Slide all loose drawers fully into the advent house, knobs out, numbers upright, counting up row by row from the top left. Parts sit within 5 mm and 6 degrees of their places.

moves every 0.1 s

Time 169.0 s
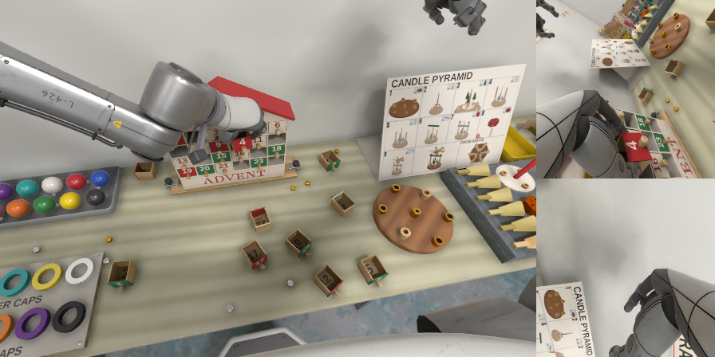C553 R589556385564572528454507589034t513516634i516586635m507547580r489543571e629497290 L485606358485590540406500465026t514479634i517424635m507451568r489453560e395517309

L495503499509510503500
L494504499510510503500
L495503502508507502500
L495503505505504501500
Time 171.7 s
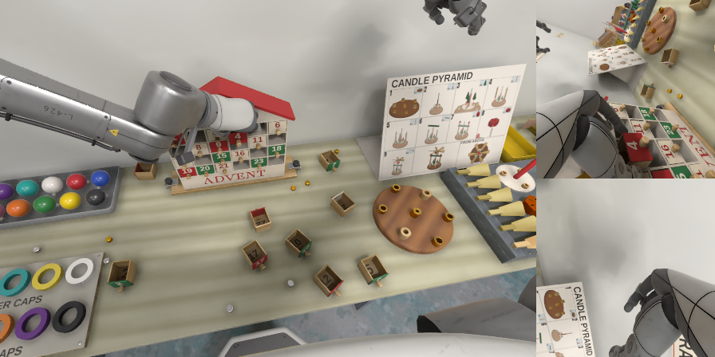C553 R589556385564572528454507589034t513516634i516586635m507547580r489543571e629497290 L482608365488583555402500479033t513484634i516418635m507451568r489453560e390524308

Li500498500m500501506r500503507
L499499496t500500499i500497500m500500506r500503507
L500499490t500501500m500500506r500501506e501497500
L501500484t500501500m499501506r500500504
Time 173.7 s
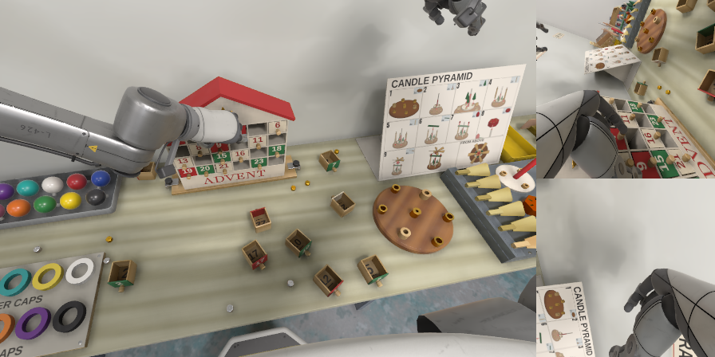C553 R589556385564571528454507589034t513516634i516586635m507547580r489543571e629497290 L474612361489583555402500479034t513484634i517415635m507453580r489457571e383527304

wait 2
Li498498500
Lt500501500i498497500
L499499497t500502500i498495500
L500497491500500500500
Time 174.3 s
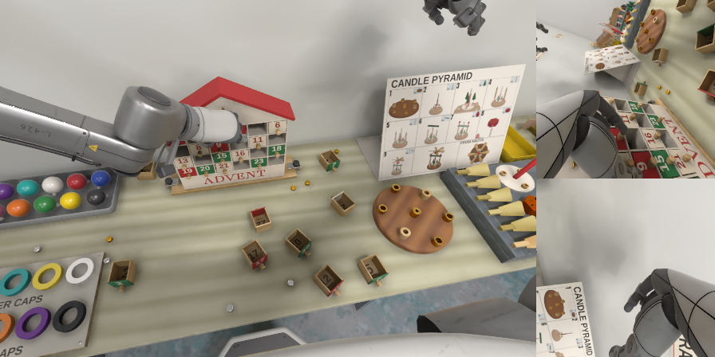C553 R589556385564572528454507589034t513516634i516586635m507547580r489543571e629497290 L474612361489583555402500479035t513485634i517414635m507453580r489457571e382527304

L497495485i498495500
L492494480501500500500i500499500e491494491
L483497474502501500500i501501500e482499484
L474502468502501500500i501502500
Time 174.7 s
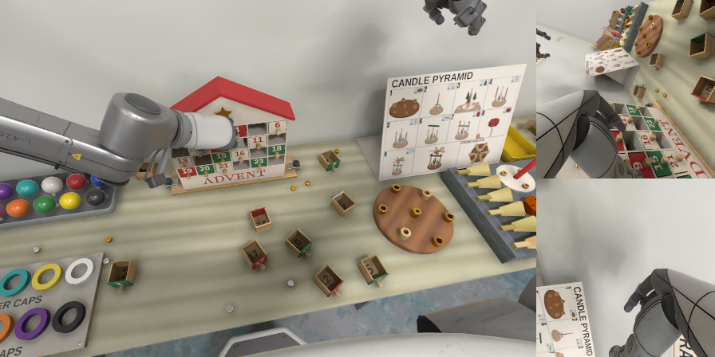C553 R589556385564572528454507589034t513516634i516586635m507547580r489543571e629497289 L471610354489582556402500480039t513486634i516410635m507453580r489457571e378526300

L466509463503501501500
L462513460504502501500
L461515459504502501500
L461515459504502501500
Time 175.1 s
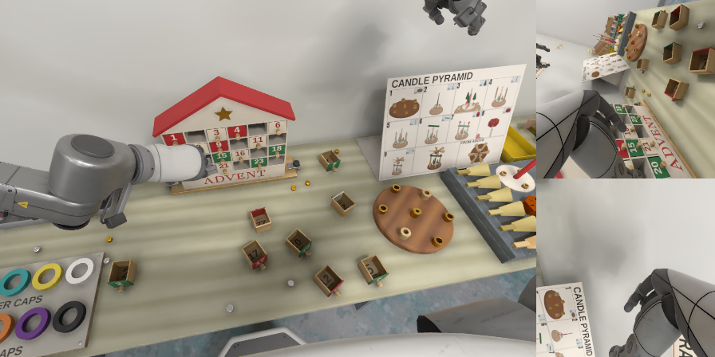C553 R589556385564572528454507588034t513516634i516586635m507547580r489543571e630497290 L457615339490579560402501482038t512487634i516412635m507453580r489457571e363533284

L461515459504502501500
L461515459504502501500e470514442
L461515459504502501500e475510439
L461515459504502501500e478508434
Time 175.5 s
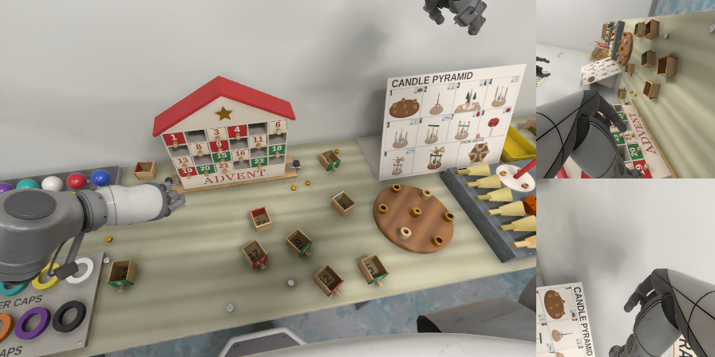C553 R590555385564572528454507588034t513516634i516586635m507547580r489543571e630497290 L441620322490575566401500485038t512487634i516412635m507453580r489457571e350540260

L461515459503502501500e483504432
L461515460502502500500e490502432
L465514464501501500500e495498441
L470513469e499494455
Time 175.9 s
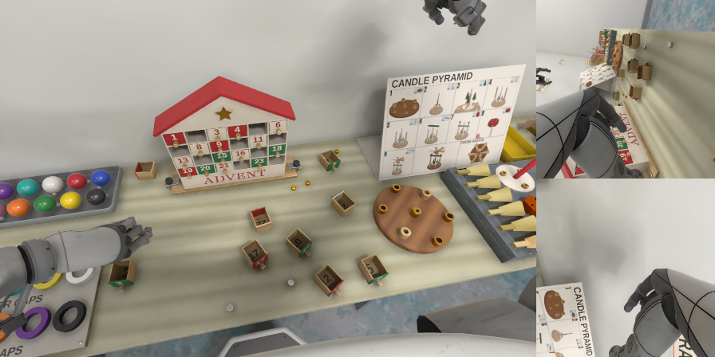C553 R590555385564571528454507589034t513516634i516586635m507547580r489543571e630497290 L426626307492572569401501487038t512487634i516412635m507453580r489457571e345540233

L475512473
L475516476
L475522478
L481523484
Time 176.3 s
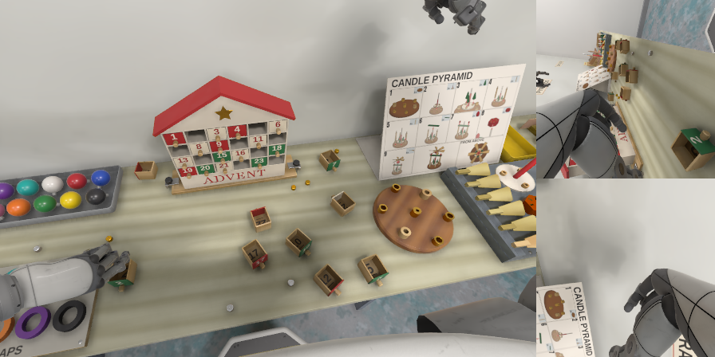C553 R589555385564571528454507589034t513516634i516586635m507547580r489543571e630497291 L416633296491572569401500487038t512487634i516412635m507453580r489457571e346536223

L490520490499500500500
L497514496
hold
hold
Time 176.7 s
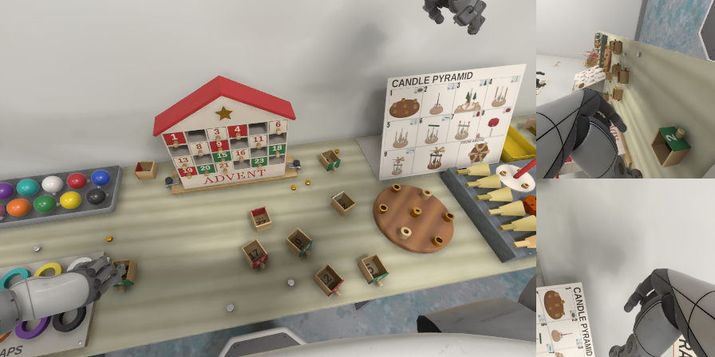C553 R589555385564571528454507589034t513516634i516586635m507547580r489543571e630497290 L413639294492572569401500487038t512487634i516412635m507453580r489457571e346538223

hold
hold
hold
L501499500
L502499500
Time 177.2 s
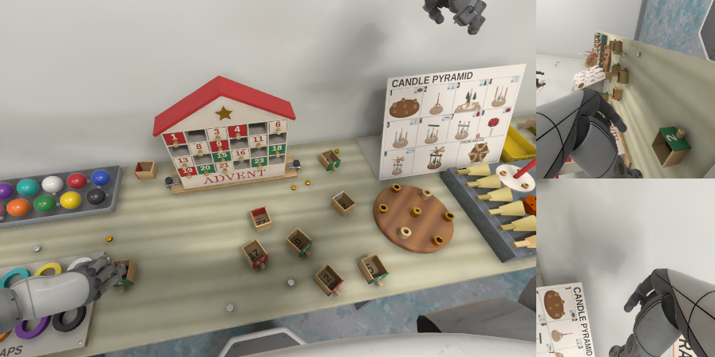C553 R589555385564571528454507589034t513516634i516586635m507547580r489543571e630497290 L413639294491572569401500487038t512487634i516412635m507453580r489457571e346538224

hold
hold
L500501499
L500506499
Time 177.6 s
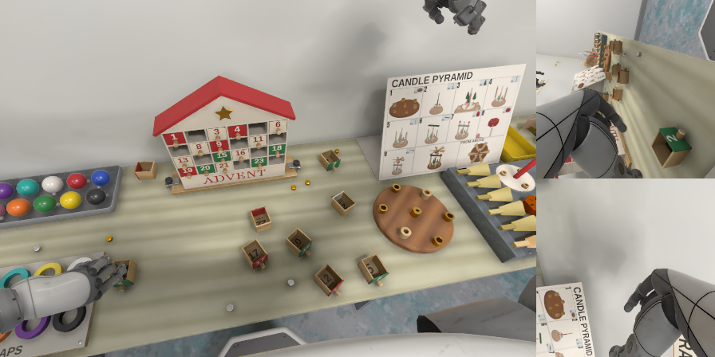C553 R589555385564571528454507589034t513516634i516586635m507547580r489543571e630497290 L413639294491572569401500487038t512487634i516412635m507453580r489457571e345538224

L501513499
L501522500501500501500
L500529500t500501500i500502500
L500531499t500497500i500505500
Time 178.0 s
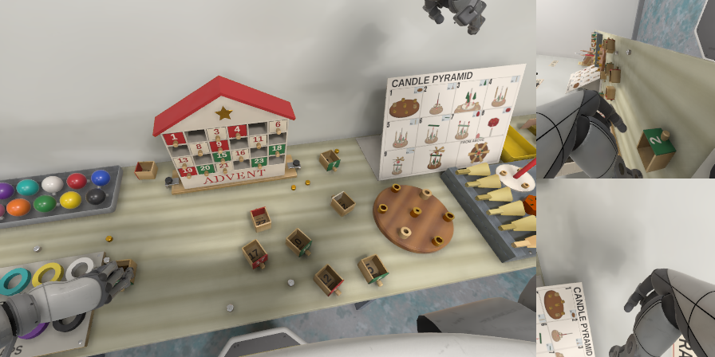C553 R589555385564571528454507588034t513516634i516586635m507547580r489543571e630497290 L414647294491572569401500487038t512487634i516412635m507453580r489457571e345546226

L500528498t501494500i500508500
L500522498t501491500i500510500
L501515499500500500500t501491500i500510500
L501507499t501492500i500505500
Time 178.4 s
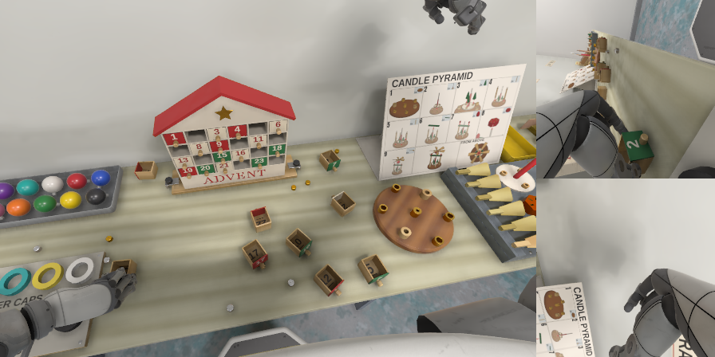C553 R589555385564571528454507589034t513516634i516586635m507547580r489543571e630497290 L414657294491572569401500487026t514480634i516422636m507453580r489457571e345555229

Lt499501500i500502500
Lt500496499i501507499m500500498r500500499
Lt500491498i502513497m500500496r500500497
Lt501487498i502514497
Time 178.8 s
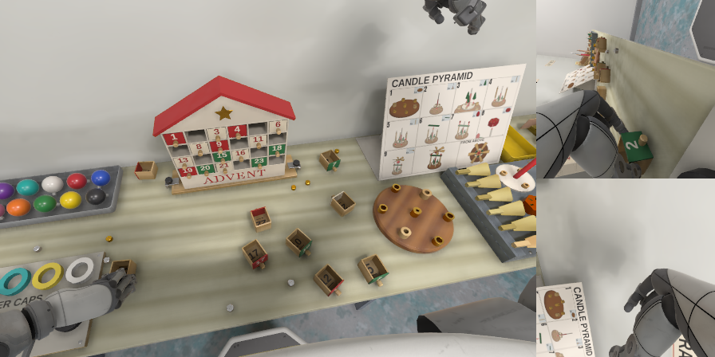C553 R589555385564571528454507589034t513516634i516586635m507547580r489543571e630497290 L414657294491572569401500487025t514480634i517424635m507453577r489457569e345555229

Lt501484497i502515497m500500497r500500497
L500500499t501484497m500500497r500500497
Lt501484497m500500497r500500497
Lt501485497m500500497r500500497
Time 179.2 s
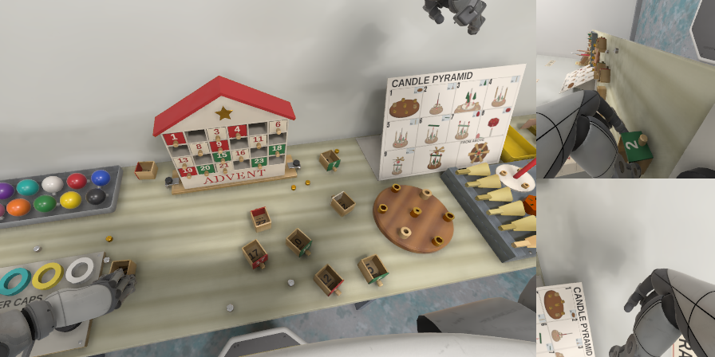C553 R589555385564571528454507589034t513516634i516586635m507547580r489543571e630497290 L414657294491572569401500487025t514479634i517424635m507453573r489457565e345555229

Lt501485497m500500497r500499497
L500498500t501485498m500500497r500499497
L500492500t501485498m500500497r500499497
L501484500t501485497m500499497r500499498
L504474502t501485497
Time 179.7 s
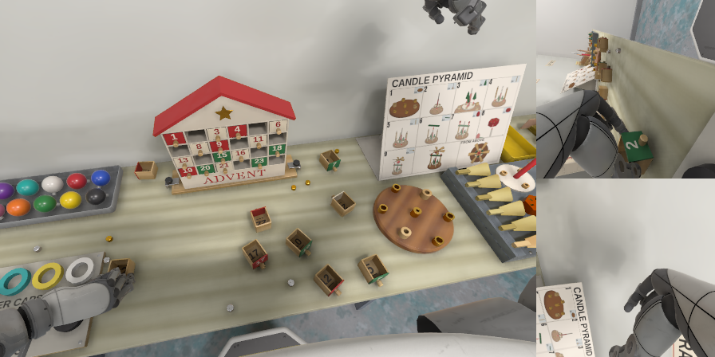C553 R589555385564571528454507589034t513516634i516586635m507547580r489543571e630497290 L414655294491572569401500487025t514479634i517424636m507453569r489455561e345553228

L508466507t501485497r499498499
L516464515t501485497m500499499
L523465522t501485497
Re499499502 L529469527500500499500t501485497e500506517
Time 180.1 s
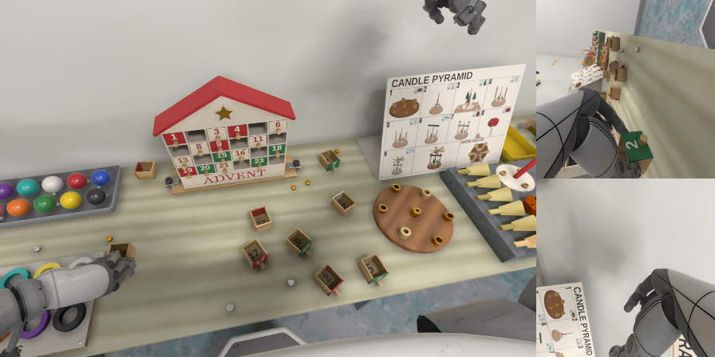C553 R589555385564571528454507589034t513516634i516586635m507547580r489543571e630497291 L419641300491572569401499487025t514479634i517424636m507452568r489453560e345548227

Re499499502 L530474529500499499500t501485497i501515496e501504534
L531476532500497500500t501485497
Re499499501 L533475534498495500500t501485497e507496558
Re499499501 L535473535497494500500t502486498i502515497e512491565
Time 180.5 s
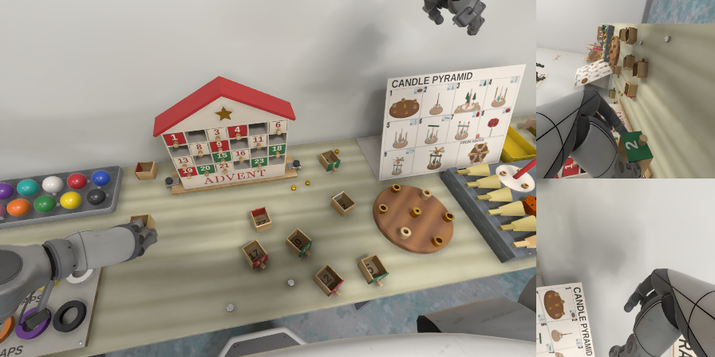C553 R589556385564571528454507589034t513516634i516586635m507547580r489543571e630497290 L432631313489574567401501484026t514479634i516424635m507451568r488453560e346548244

L536472536497494500500
L536472536496494500500
L536471535496493500500t502484497
L536471535496492499500t502484497
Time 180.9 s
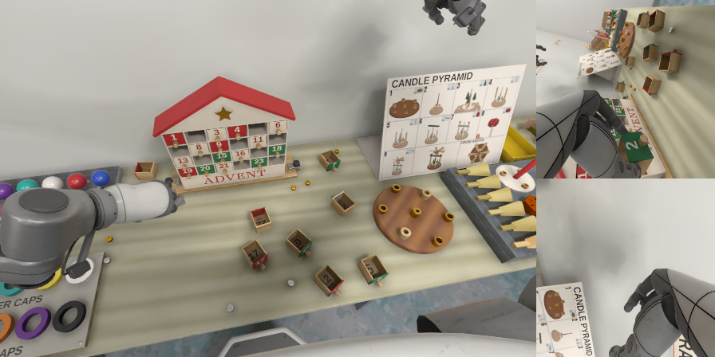C553 R589556385564571528454507589034t513516634i516586635m507547580r489543571e630497290 L445620328484578561403499475026t514480634i516424636m507451568r488453560e354543269

L536471535496492499500e533476556
L533473533496493499500t502485497e533473548
L528476528497494499500e532474538
L521482522498495499500e525481527
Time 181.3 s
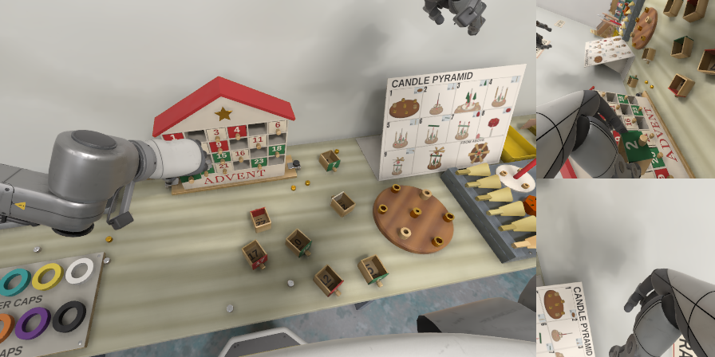C553 R589556385564571528454507589034t513516634i516586635m507547580r489543571e629497290 L459610341479582554406499466026t514479634i516424636m507451568r488453560e366533289

L513487516499497499500e516488516
L506492512
L500497512
L498499510
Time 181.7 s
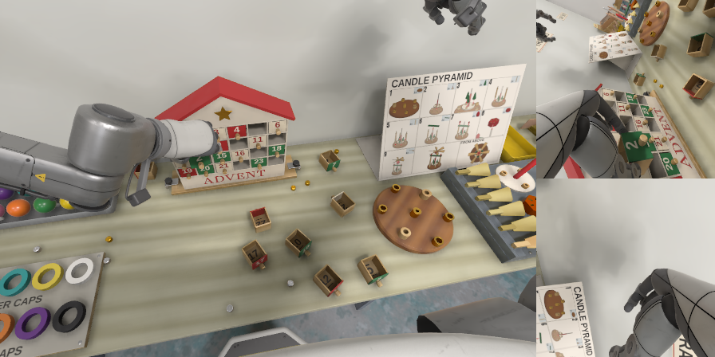C553 R589556385564572528454507589034t513516634i516586635m507547580r489543571e629497290 L462607347478583552407499463026t514479634i516424636m507451568r488453560e371529293

L498499505
hold
hold
hold
hold
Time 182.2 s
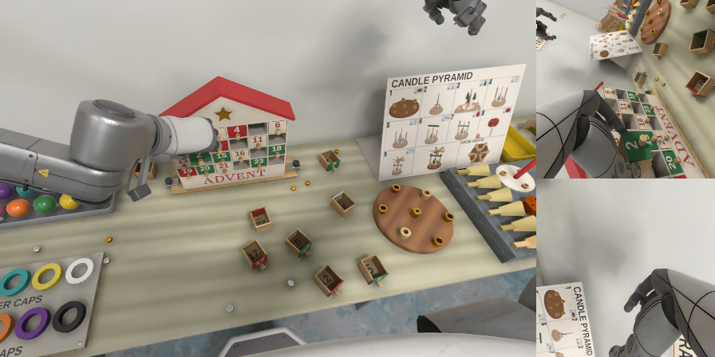C553 R589556385564572528454507589034t513516634i516586635m507547580r489543571e630497290 L462607349479583552407499463026t514479634i516424636m507451568r488453560e371529293

hold
L498500498
hold
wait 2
L499499502500499500500
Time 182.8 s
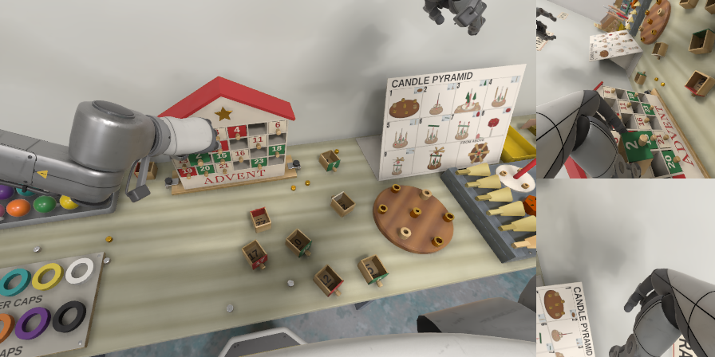C553 R589556385564572528454507589034t513516634i516586635m507547580r489543571e630497290 L462607349479583552407499463026t514479634i516424636m507451568r488453560e371529293

L499499505
L498499507
L498499508
L498498507
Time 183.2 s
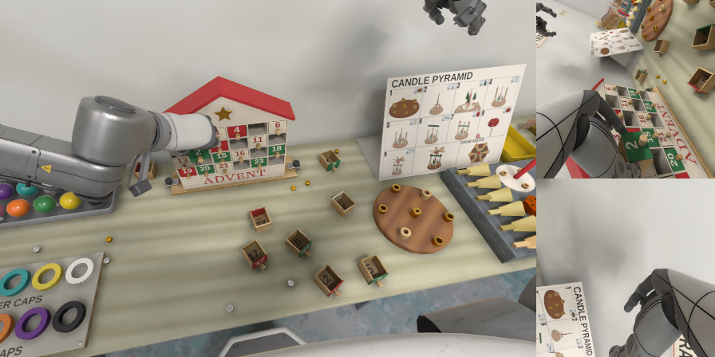C553 R589556385564572528454507589034t513516634i516586635m507547580r489543571e630497290 L461607352478583552407499462026t514479634i516424636m507451568r488453560e371529294

L499498505
L499498503
L499498501502501500500
L498499499505505501500
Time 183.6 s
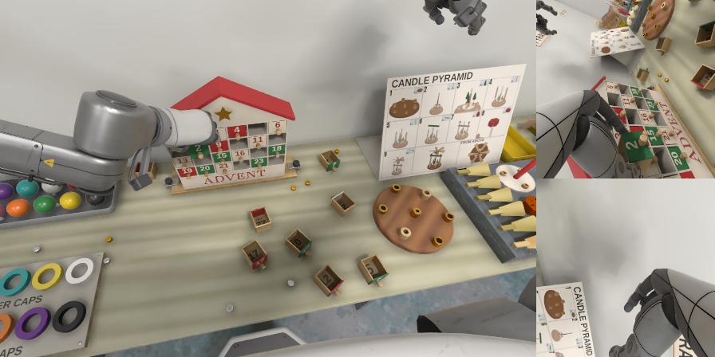C553 R589556385564572528454507589034t513516634i516586635m507547580r489543571e630497290 L461606354478582553407499463026t514479634i516424636m507451568r488453560e371528294

L497502499508508503500
L495504499509510503500
L494505500509510502500
L494503502507507501500
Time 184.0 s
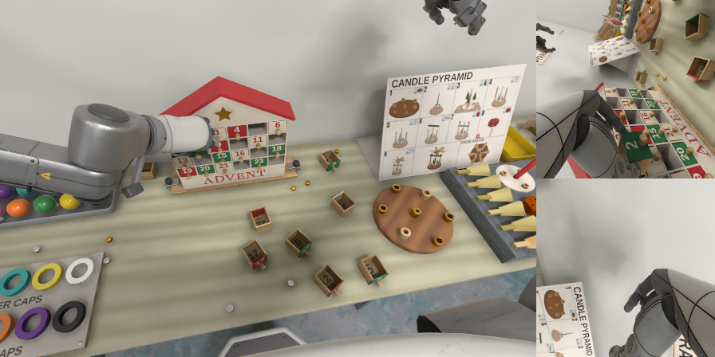C553 R589556385564572528454507589034t513516634i516586635m507547580r489543571e630497290 L460607354483575564403499475026t514479634i516424636m507451568r488453560e368534291

L495502504505504501500
L496501508
L497501511501501500500
L497500512
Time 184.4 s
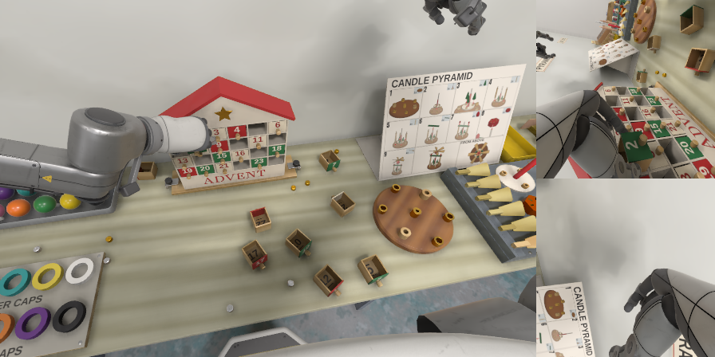C553 R589556385564572528454507589034t513516634i516586635m507547580r489543571e630497290 L458608358485572568402500479026t514479634i516424636m507451568r488453560e366536290

L497500510
L498499506
hold
hold
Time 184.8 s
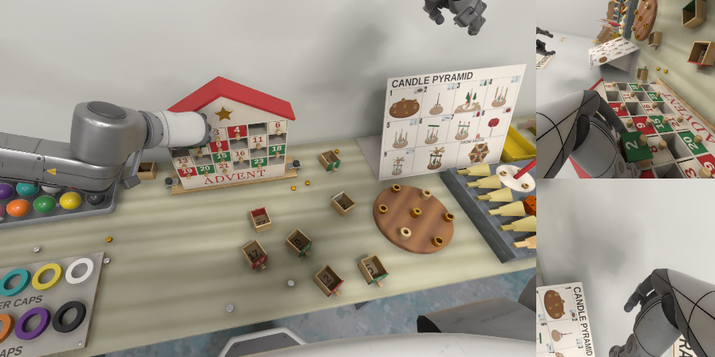C553 R589556385564571528454507589034t513516634i516586635m507547580r489543571e630497290 L458608361485572568402500479026t514479634i516424636m507451568r488453560e367536290

hold
Lt501492499i501508498
Lt500499500i500501500
Lt500501500i500499500
hold
Lt500501500i500499500
Lt500501500
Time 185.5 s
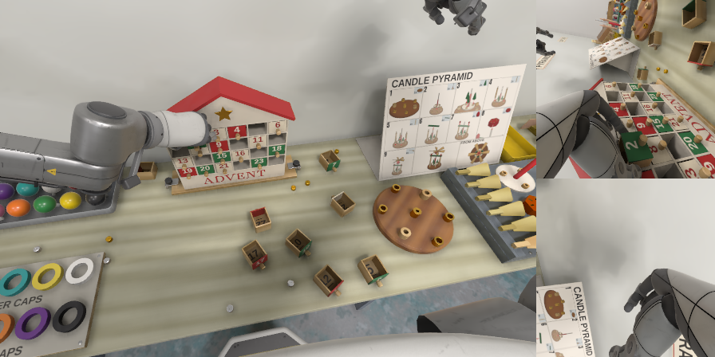C553 R589556385564572528454507589034t513516634i516586635m507547580r489543571e630497290 L458608361485572568402500479029t513482634i516422636m507451568r488453560e367536290

Lt499505500i500495500m500500501
Lt499504500i500493500m500501506r500502505
Lt500502500i500495500m500502508r500501505
Lt500499500m500502508r500501506
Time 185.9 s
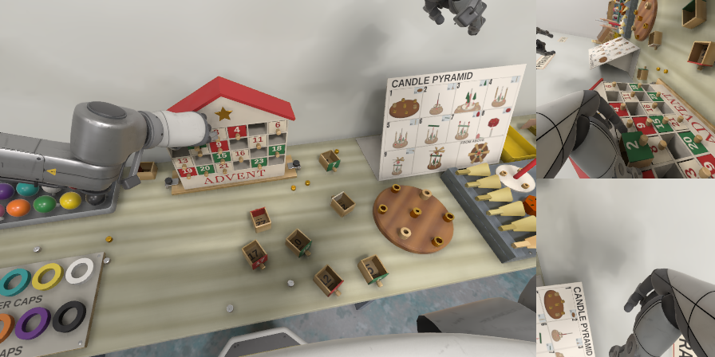C553 R589556385564572528454507589034t513516634i516586635m507547580r489543571e630497290 L458608361485572568402500479035t513485634i516416636m507453574r489455565e367536290

L500499496t500499500i500498500m500500506r501501506
L501499490m500500504e501498500
L502500483m500499503r501501504
L503501478r500501502
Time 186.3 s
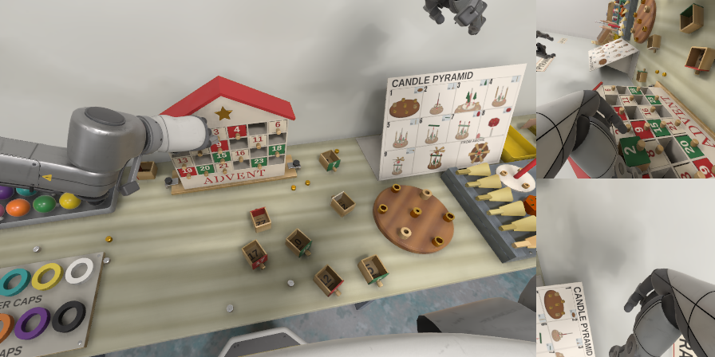C553 R589556385564572528454507589034t513516634i516586635m507547580r489543571e630497290 L458608357485572568402500479035t513484634i516414636m507453579r490456571e367535290

L500503477
L495506480
L489508486
L483508491
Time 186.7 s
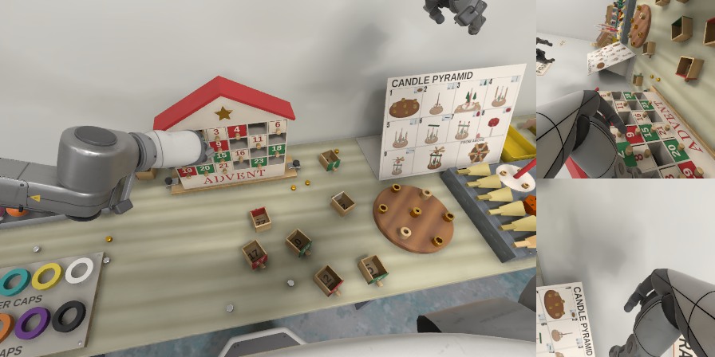C553 R589555385564572528454507589034t513516634i516586635m507547580r489543571e630497290 L456611350485572568402500479035t513484634i516414636m507453580r489457571e363538286

L481506496
L484503499
L490500503
L494499508
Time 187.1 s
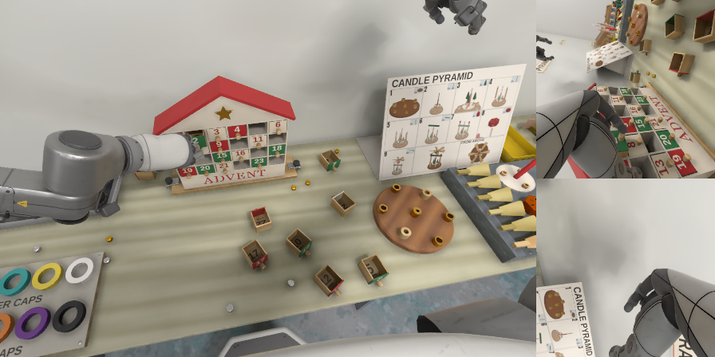C553 R590555385564571528454507589034t513516634i516586635m507547580r489543571e630497290 L450612351485572568402500479035t513484634i516414636m507453580r489457571e360539281

L497498512
L498499512
L498499511
L497499509
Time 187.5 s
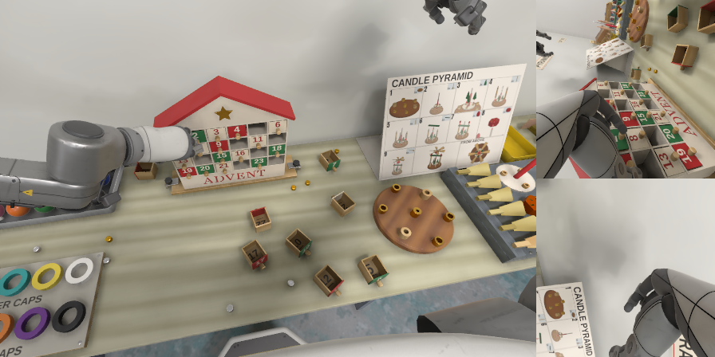C553 R589556385564571528454507589034t513516634i516586635m507547580r489543571e630497290 L449612356485572568402500479035t513484634i516414636m507453580r489457571e361539282

L498499506
hold
hold
hold
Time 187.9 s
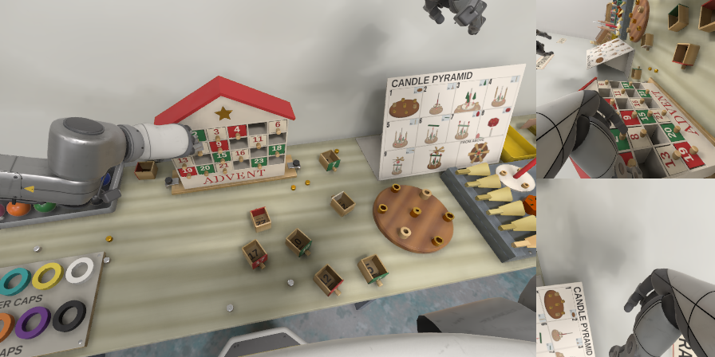C553 R589555385564571528454507589034t513516634i516586635m507547580r489543571e630497290 L449612357486572568402500480035t513484634i517415636m507453580r489457571e361539283

L500499496i499500499e502496502
L500497490e500495499
L497491487500500500500
L490486487500501500500
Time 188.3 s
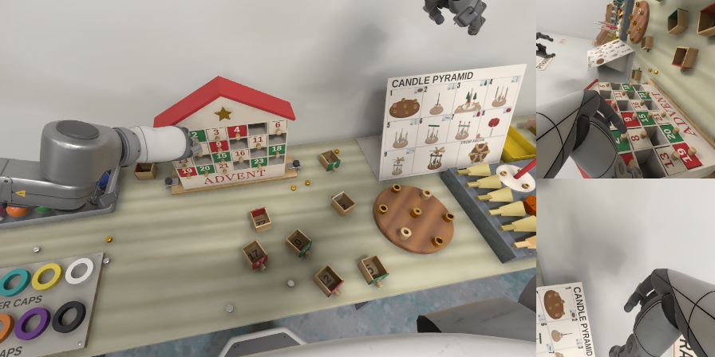C553 R589556385564572528454507589034t513516634i516586635m507547580r489543571e630497290 L448610353486572568402500479035t513484634i516415635m507453580r489457571e360537281

L479481487i500500501
L468480486500502500500
L458480485500502499500
L453480485500503499500
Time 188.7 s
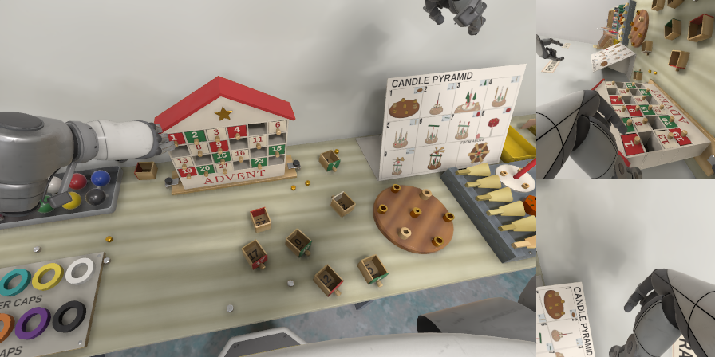C553 R589556385564572528454507589034t513516634i516586635m507547580r489543571e630497290 L437603349487572569402500482035t513484634i516415636m507453580r489457571e353530266

L451480485500503499500
L451480486499503500500
L451481486499502500500
L451480486499502500500
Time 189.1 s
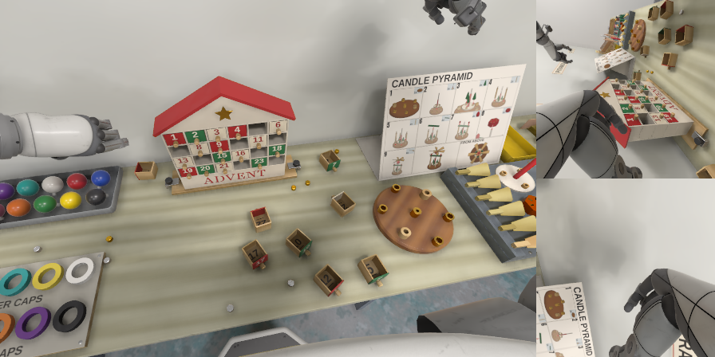C553 R590556385564571528454507589034t513516634i516586635m507547580r489543571e630497290 L415594342491572569401501486035t513484634i516415636m507453580r489457571e350522244

L451480485500503499500e501484458
L451480486500503499500e500495461
L450482486499502500500e499504465
L451482486499502500500e500505470
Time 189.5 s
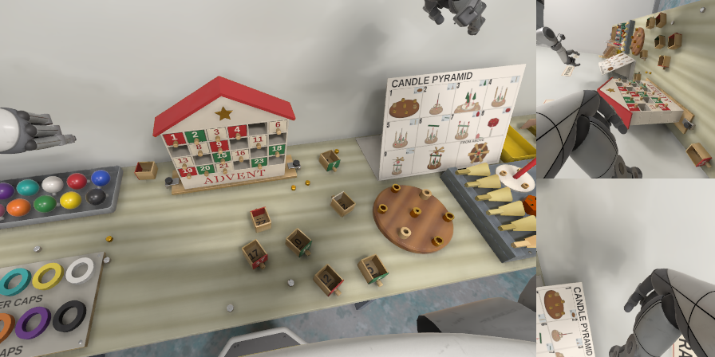C553 R589556385564571528454507589034t513516634i516586635m507547580r489543571e630497290 L396586337495572569401502490035t513484634i516415636m507453580r489457571e350519226

L457484487499502500500e501504476
L464486490499502500500
L473489493
L482492495
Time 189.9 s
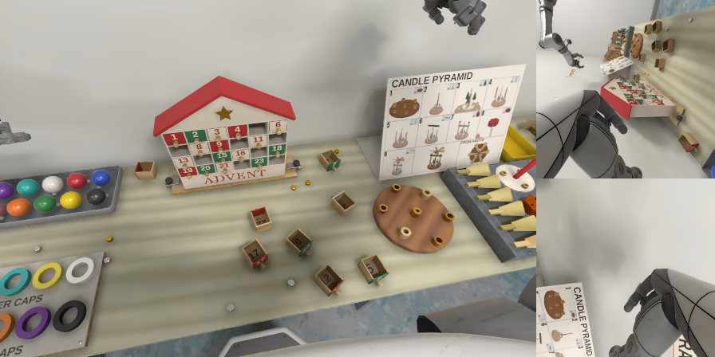C553 R589555385564571528454507589034t513516634i516586635m507547580r489543571e630497290 L382581333497572569400503493035t513484634i516415636m507453580r489457571e350520217

L491495497
L497498499500501500500
hold
hold
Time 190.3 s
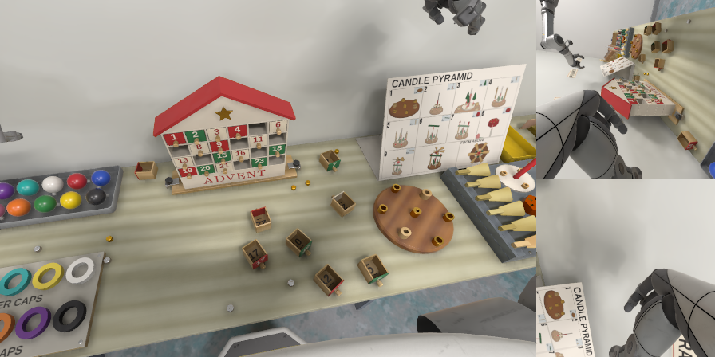C553 R589555385564571528454507589034t513516634i516586635m507547580r489543571e630497290 L380580332498572569400503493035t513484634i516415636m507453580r489457571e350520216

L501499499
R500501498500501501500
R497505497499502504500
R492510497498503508500
R487516496497505513500 L501499499
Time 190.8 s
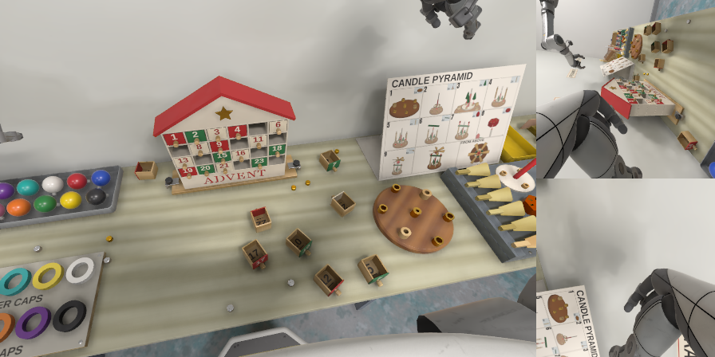C553 R588558384561575525456506590034t513516634i516586635m507547580r489543571e629497291 L381580332497572569400503493035t513484634i516415636m507453580r489457571e350520216

R482522494495508517500
R477527492494511521500
R473530491492514525500e497510515
R468533489490517529500e499515517
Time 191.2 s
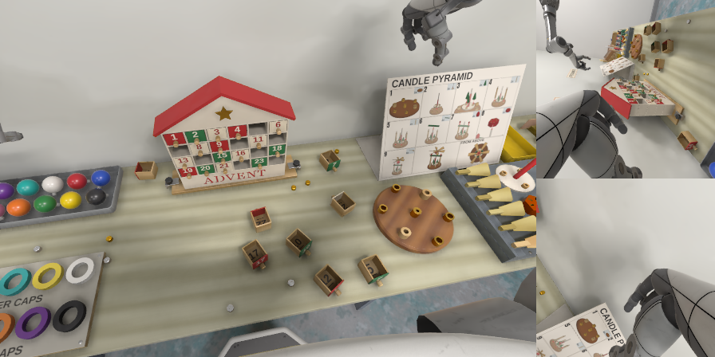C553 R577569381540591511469503595034t513516634i516586635m507547580r489543571e628499296 L381580332497572569400503493035t513484634i516415636m507453580r489457571e350520216

R465534488488521531500e499517518
R461534486486525534500e498519519
R458533486483529536500e498522519
R456531486481533537500e499525519
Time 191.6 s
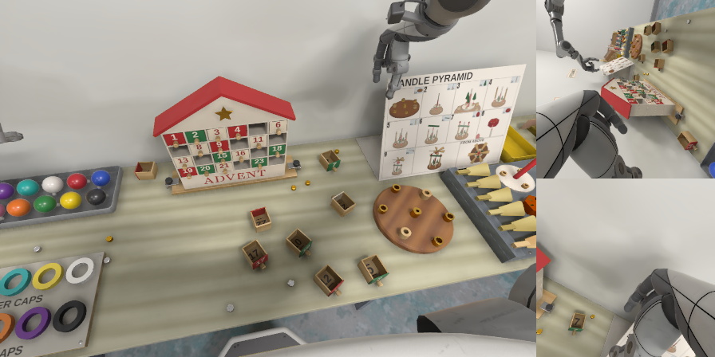C553 R560584375494599485499515599034t513516634i516586635m507547580r489543571e627506303 L381580332497572569400503493035t513484634i516415636m507453580r489457571e350520216

R456529488478537537500e500529519
R458526491474541537500e501532518
R462523494471544536500e502535516
R467520498468546535500e503538513
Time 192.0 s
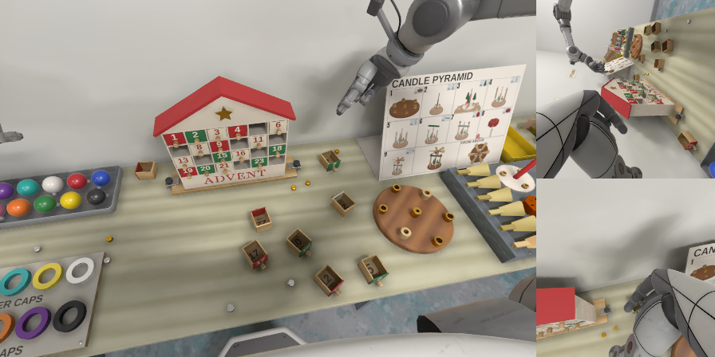C553 R540594371437573474533556576034t513516634i516586635m507547580r489543571e628519310 L381581332497572569400503493035t513484634i516415636m507453580r489457571e350520216

R472519502466548533500e503541511
R480520507463550531500e504543508
R488522510460551529500e507544503
R496524512458550528500e507544500
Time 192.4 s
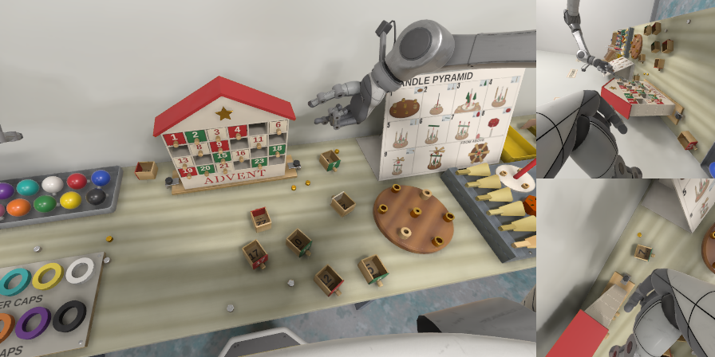C553 R529600375405531506531595509034t513516634i516586635m507547580r489543571e630535313 L381580332497572569400503493035t513484634i516415636m507453580r489457571e350520216

R503527513457549526500e509542496
R510529513457547524500e507541493
R515532511457545522500e508543490
R519533509459542521500e509540486
